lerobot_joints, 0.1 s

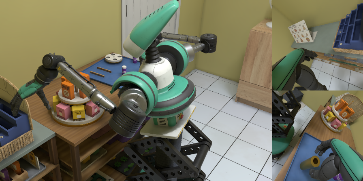R joints 98 121 -89 120 127 -77 -80, 292 -415 866, 0 0 -100, 27 96 0, 47, tips 15 16 125, 24 78 125, 7 78 125, -10 40 66, -22 39 60. L joints 73 123 -31 120 95 -82 44, 359 490 1088, -1 0 -100, -81 -59 1, 96, tips 15 12 123, 21 -106 124, 4 -106 125, -13 -107 122, -28 -104 102. Torso joints 165. Base. Camera -412 1175 1753, 38 -77 -52, -89 -45 2
{"right_j1.pos": 98.0, "right_j2.pos": 120.9, "right_j3.pos": -89.1, "right_j4.pos": 120.3, "right_j5.pos": 127.1, "right_j6.pos": -77.5, "right_j7.pos": -80.3, "right_grip.pos": 49, "right_thumb_x.pos": 14.9, "right_thumb_y.pos": 16.1, "right_thumb_z.pos": 124.5, "right_index_x.pos": 23.7, "right_index_y.pos": 77.9, "right_index_z.pos": 125.2, "right_middle_x.pos": 6.6, "right_middle_y.pos": 77.8, "right_middle_z.pos": 125.1, "right_ring_x.pos": -9.8, "right_ring_y.pos": 40.4, "right_ring_z.pos": 66.4, "right_little_x.pos": -21.6, "right_little_y.pos": 39.1, "right_little_z.pos": 59.8, "left_j1.pos": 73.0, "left_j2.pos": 123.0, "left_j3.pos": -31.4, "left_j4.pos": 120.5, "left_j5.pos": 95.3, "left_j6.pos": -82.2, "left_j7.pos": 44.4, "left_grip.pos": 100, "left_thumb_x.pos": 15.1, "left_thumb_y.pos": 12.0, "left_thumb_z.pos": 123.1, "left_index_x.pos": 21.1, "left_index_y.pos": -105.7, "left_index_z.pos": 124.2, "left_middle_x.pos": 4.0, "left_middle_y.pos": -106.2, "left_middle_z.pos": 125.3, "left_ring_x.pos": -12.5, "left_ring_y.pos": -106.9, "left_ring_z.pos": 121.5, "left_little_x.pos": -28.1, "left_little_y.pos": -104.4, "left_little_z.pos": 102.2, "t1.pos": 164.5, "forward.pos": 0.0, "left.pos": 0.0, "turn_left.pos": 0.0}

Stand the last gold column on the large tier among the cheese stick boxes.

{"right_j1.pos": 97.2, "right_j2.pos": 120.6, "right_j3.pos": -91.5, "right_j4.pos": 120.2, "right_j5.pos": 126.3, "right_j6.pos": -75.0, "right_j7.pos": -82.0, "right_grip.pos": 48, "right_thumb_x.pos": 15.1, "right_thumb_y.pos": 16.3, "right_thumb_z.pos": 124.6, "right_index_x.pos": 23.7, "right_index_y.pos": 78.0, "right_index_z.pos": 125.1, "right_middle_x.pos": 6.5, "right_middle_y.pos": 77.4, "right_middle_z.pos": 125.5, "right_ring_x.pos": -10.7, "right_ring_y.pos": 40.4, "right_ring_z.pos": 65.9, "right_little_x.pos": -21.4, "right_little_y.pos": 39.1, "right_little_z.pos": 59.9, "left_j1.pos": 73.0, "left_j2.pos": 123.0, "left_j3.pos": -31.5, "left_j4.pos": 120.5, "left_j5.pos": 95.3, "left_j6.pos": -82.2, "left_j7.pos": 44.3, "left_grip.pos": 100, "left_thumb_x.pos": 15.1, "left_thumb_y.pos": 12.0, "left_thumb_z.pos": 123.1, "left_index_x.pos": 21.1, "left_index_y.pos": -105.7, "left_index_z.pos": 124.2, "left_middle_x.pos": 4.0, "left_middle_y.pos": -106.2, "left_middle_z.pos": 125.3, "left_ring_x.pos": -12.5, "left_ring_y.pos": -106.9, "left_ring_z.pos": 121.5, "left_little_x.pos": -28.1, "left_little_y.pos": -104.4, "left_little_z.pos": 102.2, "t1.pos": 164.5, "forward.pos": 0.0, "left.pos": 0.0, "turn_left.pos": 0.0}
